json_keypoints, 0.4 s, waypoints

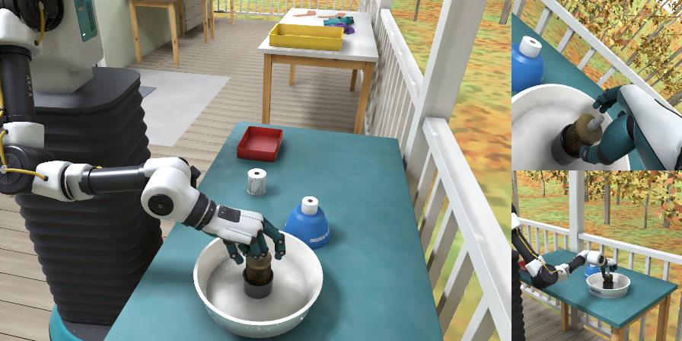R 538 -424 103, 35 1 -94, 94 1 35, 65, tips 15 7 124, 23 87 126, 6 87 125, -10 40 66, -21 39 59. Base. Camera 565 -977 642, -5 85 -53, 100 8 2
{"arm": {"points": [497.1, -424.4, 215.8, 498.6, -423.9, 88.5, 578.4, -423.3, 117.8], "thumb": [15.2, 6.6, 124.4], "index": [23.3, 86.6, 125.5], "middle": [6.3, 86.6, 125.4], "ring": [-9.8, 40.4, 66.3], "little": [-21.4, 38.5, 59.0]}, "base": [0.0, 0.0, 0.000]}

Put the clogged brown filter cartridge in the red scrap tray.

{"arm": {"points": [497.6, -422.1, 189.1, 498.3, -423.0, 61.8, 578.1, -422.3, 90.5], "thumb": [15.4, 7.1, 124.4], "index": [23.3, 86.2, 125.5], "middle": [6.3, 86.2, 125.5], "ring": [-9.8, 40.4, 66.0], "little": [-20.5, 38.6, 58.8]}}
